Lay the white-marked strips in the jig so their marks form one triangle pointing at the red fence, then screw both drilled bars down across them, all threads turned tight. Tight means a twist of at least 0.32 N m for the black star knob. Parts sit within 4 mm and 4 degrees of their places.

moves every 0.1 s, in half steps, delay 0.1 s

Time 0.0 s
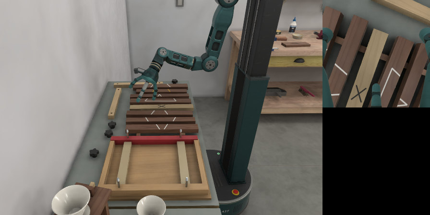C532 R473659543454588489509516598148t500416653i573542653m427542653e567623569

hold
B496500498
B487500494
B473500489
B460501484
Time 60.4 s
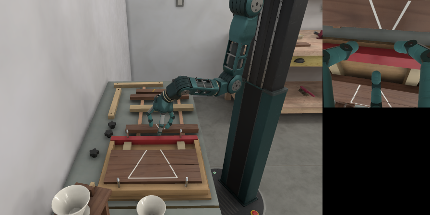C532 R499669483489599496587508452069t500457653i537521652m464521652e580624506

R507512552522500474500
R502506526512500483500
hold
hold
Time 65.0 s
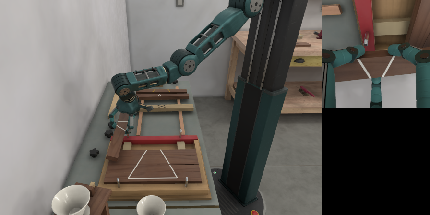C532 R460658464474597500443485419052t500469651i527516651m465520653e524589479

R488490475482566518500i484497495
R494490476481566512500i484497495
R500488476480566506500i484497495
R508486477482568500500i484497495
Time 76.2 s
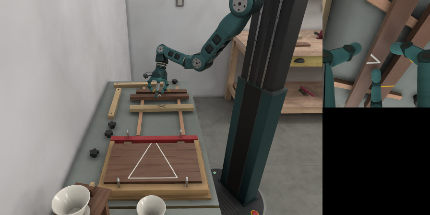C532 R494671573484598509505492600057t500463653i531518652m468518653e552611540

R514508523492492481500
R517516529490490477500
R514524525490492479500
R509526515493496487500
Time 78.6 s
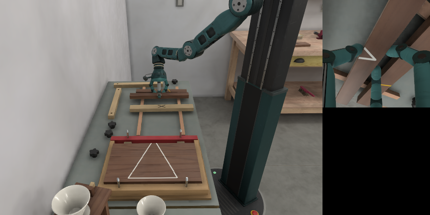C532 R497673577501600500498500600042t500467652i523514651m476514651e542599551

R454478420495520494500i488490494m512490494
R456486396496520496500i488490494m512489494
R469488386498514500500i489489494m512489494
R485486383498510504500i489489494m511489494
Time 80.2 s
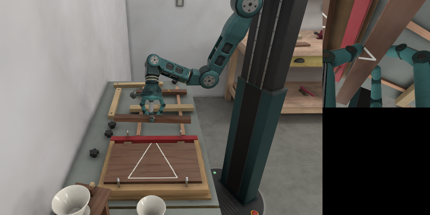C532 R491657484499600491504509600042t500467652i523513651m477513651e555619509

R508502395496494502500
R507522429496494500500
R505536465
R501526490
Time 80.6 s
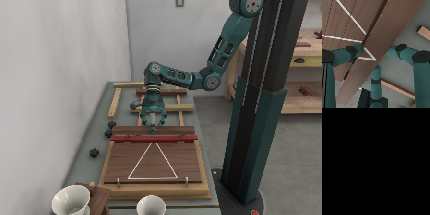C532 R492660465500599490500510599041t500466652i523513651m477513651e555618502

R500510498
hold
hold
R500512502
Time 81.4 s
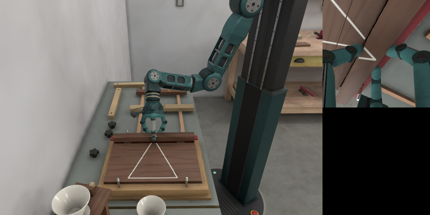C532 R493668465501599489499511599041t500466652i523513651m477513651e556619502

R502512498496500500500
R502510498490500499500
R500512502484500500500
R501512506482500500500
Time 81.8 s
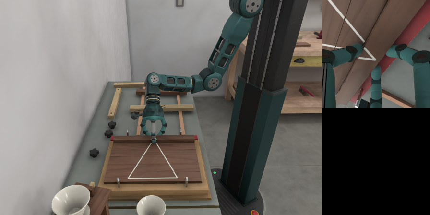C532 R493671464501598482499518598041t500466652i523513651m477513651e557619504

R501510506484500500500
R498506504490500501500
hold
R500502500
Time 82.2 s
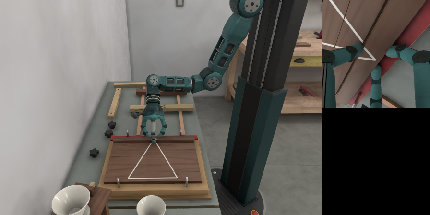C532 R493672465501597474499526597041t500466652i523513651m477513651e558619505

hold
Rt500513496i489494496m511494496
Rt500505499i496498499m504498499
Rt500499500i501500500m499500500
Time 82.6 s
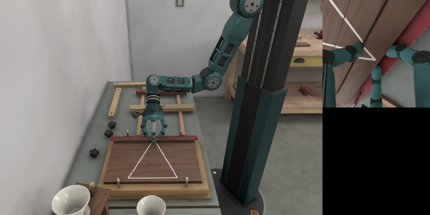C532 R493672465501597474499526597041t500466652i523513651m477513651e558619505

Ri501501500m499501500
Rt500499499i502501500m498501500
Rt500499499i503502500m497502500
R500502500t500498500i505503501m495503501
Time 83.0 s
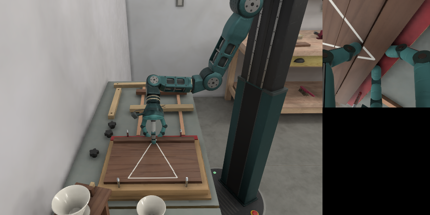C532 R493672465501597475499525597044t500463653i523513650m477513650e558619505

Ri505503501m495503501
Rt500501500i505503501m495503501
Ri505503501m495503501
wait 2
R500502500i504502502m496502502
R500496500
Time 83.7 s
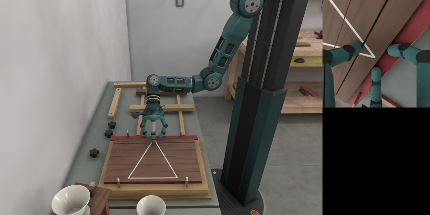C532 R493672465501597474499526597050t500463652i527515650m473515650e558619505

R500488500
R500478500
R500474500i501501500m498501500
R500484500i501501500
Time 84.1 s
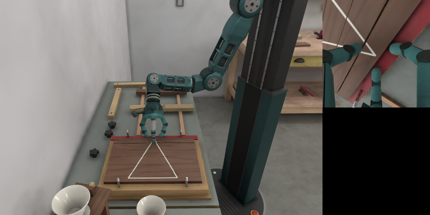C532 R493670465501597474499526597055t500463652i530517652m470517652e558619505

R500494500
Ri501501500
hold
R500500502500498502500t500502500i499499500m501499500
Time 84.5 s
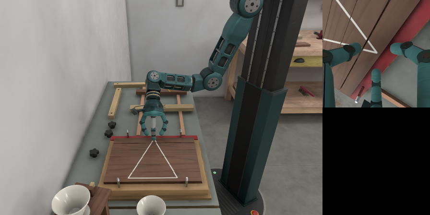C532 R493668465501597474499526597057t500463652i531518652m469518652e558619505

R497500510501492514500t500504499i496497499m504498499
R496498520503484532500t500502500i499499500m501499500
R493498537507470552500t500504499i495497499m505497499
R491498551514460567500t500509498i489494497m511493497
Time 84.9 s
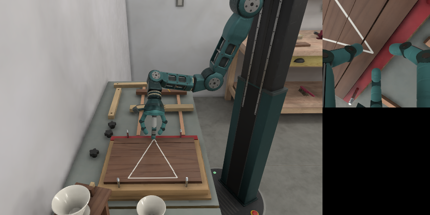C532 R491667468487596475487523596052t500466652i529517652m471517652e564621507

R486498562527452572500t500499501i501501501m499501501
R482498568537446569500
R477498573548442560500
R475498579557440553500t500498500
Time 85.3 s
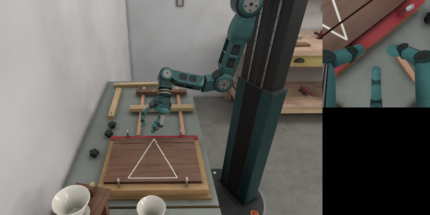C532 R488667480452586481453493588047t500467652i527516652m473516652e573623508

R474498581566440542500
R472496585573442533500
R470494585577444523500
R470494587580444516500
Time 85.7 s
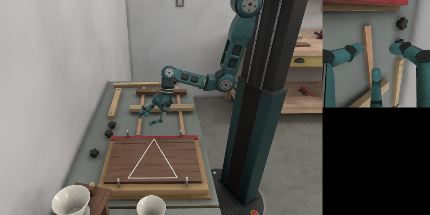C532 R482666498432572492433441545052t500465652i530517653m470517653e575623509

R468494587581446508500
R466494588583446504500
R466494588584446498500
R468494587584446492500
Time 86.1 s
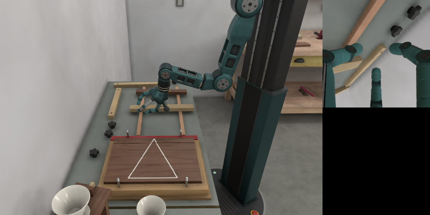C532 R475665517427568504433429476053t500465652i530517653m470517653e571623509

R468492589583446488500
R466494590581444484500
R466494590576442479500
R464492590574442475500
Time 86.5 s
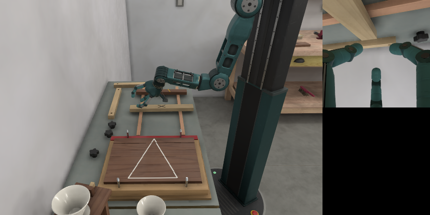C532 R469663537429569515452467419053t500465652i530517653m470517653e567622510

R464492590569438469500
R464492590565436464500
R466494588554436459500
R469494577542440458500
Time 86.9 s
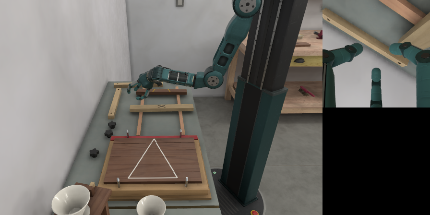C532 R462662559440577521500526403053t500465652i530517653m470517653e560620516

R474492563531450463500
R482494544520464474500
R492496521509482487500
R499498506504494496500
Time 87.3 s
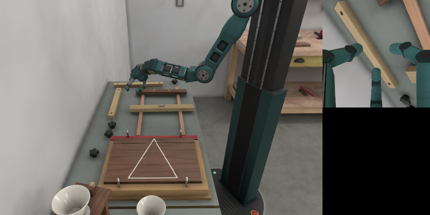C532 R457662570452586519536539415053t500465652i530517653m470517653e553617521

hold
hold
hold
B504500492
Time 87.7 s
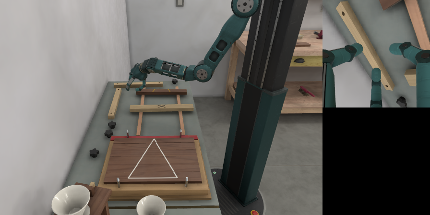C532 R457661571454586519539540417053t500465652i530517653m470517653e553616522

B512500478
R498500500 B521499461
B528499446
R494502501 B534498436
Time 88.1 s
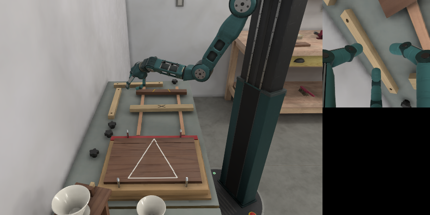C532 R457661579455586523533540414053t500465652i530517653m470517653e546616523

B538497429
B540497425
B539497428
R503500501 B536497432
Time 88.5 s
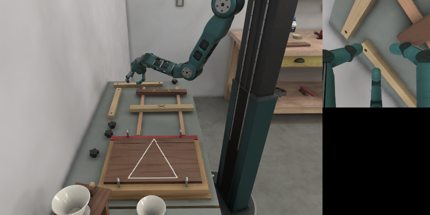C532 R457661599460586530517540410053t500465652i530517653m470517653e536616527

B532498440
B526498452
R502500499 B519499466
R502498499 B510499482
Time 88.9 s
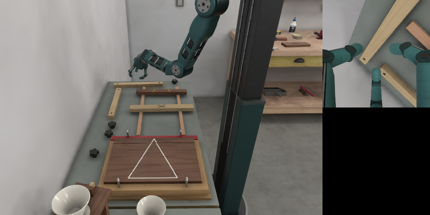C532 R461661619466586537501539408053t500465652i530517653m470517653e526617533

R501498497
hold
hold
hold
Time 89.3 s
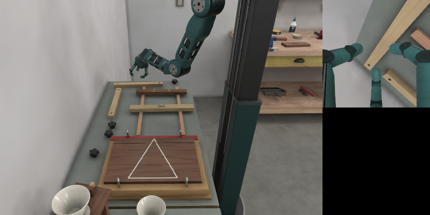C532 R462661622467586538498539408053t500465652i530517653m470517653e524616534

hold
hold
hold
R502498499
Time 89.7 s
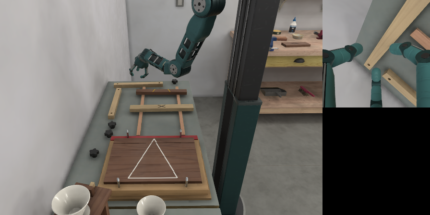C532 R461661622467586538498539408053t500465652i530517653m470517653e525616534

hold
hold
B500500500 E508500
E532500
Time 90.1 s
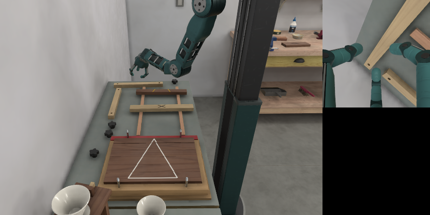C532 R462661621467586538498540408053t500465652i530517653m470517653e525617534

E563500
E587500
E593500
E576500
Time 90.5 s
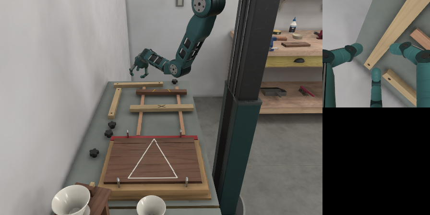C532 R462661621467586538498539408053t500465652i530517653m470517653e525617534

hold
hold
hold
hold
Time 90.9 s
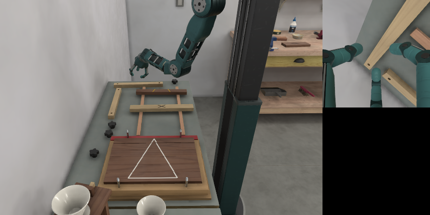C532 R461661621467586538498540408053t500465652i530517653m470517653e525617534

hold
hold
hold
R500516502493500495500
R500534504485500489500
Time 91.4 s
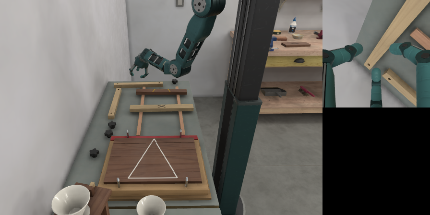C532 R462662621467587538498539408053t500465652i530517653m470517653e525617534

R500540504480502484500
R500536504480502484500
R498520502487500489500
R500506500494500497500
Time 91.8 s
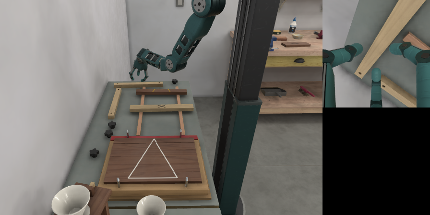C532 R462670622477594526501527404053t500465652i530517653m470517653e519612540

hold
hold
hold
hold
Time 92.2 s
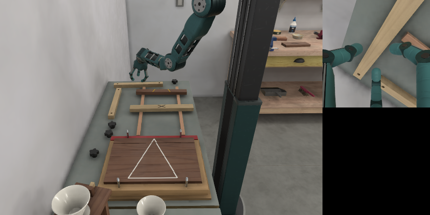C532 R462670622478594524501525403053t500465652i530517653m470517653e518611542

R500514502491500493500
R500528502483500485500
R498538504481500486500
R498544502485500489500
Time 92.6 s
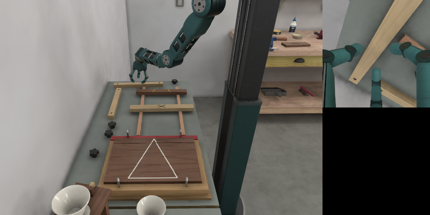C532 R462675622485598515502516401053t500465652i530517653m470517653e513606548

R500538500
R502528500
R502514498
hold
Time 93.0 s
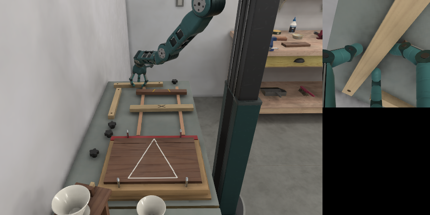C532 R462681622487598512503513401051t500465652i528516652m470517653e510602551

Ri503502501
Ri504502501
Rt500503500i500500501m503498500
R500506496t500508500i494497501m508496500
Rt500512500i492495501m510494500
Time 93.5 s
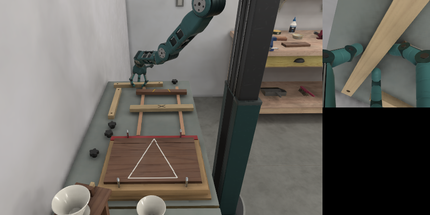C532 R462681622487598512503513401048t500467652i527516652m472516653e510602552

Rt500503499i497498499m504497498
Rt500508496i490494495m510494495
Rt500514493i484490491m517490491
Rt500515494
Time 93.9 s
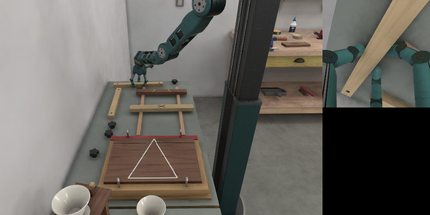C532 R462681622487598512503513401040t500469652i523513651m477513652e510602552

Rt500517494i483490492m517490492
Ri485491493m515491493
hold
hold
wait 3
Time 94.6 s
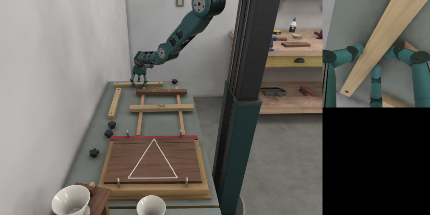C532 R462681622487598512503513401035t500468652i519511650m480511650e510602551

R502502500
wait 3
R500480498
R501458492500498498500
R507448467500492498500
